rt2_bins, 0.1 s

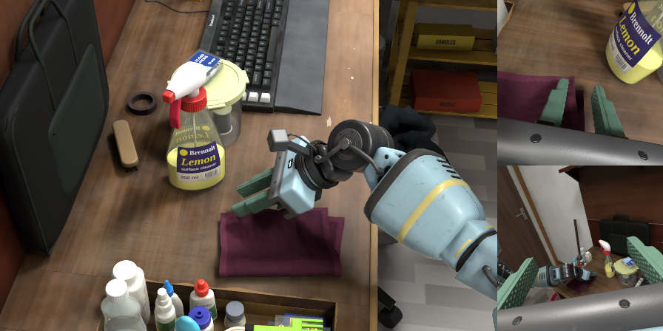R 409 -59 506, 16 98 -7, 99 -16 -2, 110. L 459 439 42, 64 42 -64, 54 -84 -1, 30. Camera -31 969 852, 47 -52 -71, -74 -67 0

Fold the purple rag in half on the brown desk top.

0 128 128 128 128 128 128 0 120 123 135 128 128 130 117
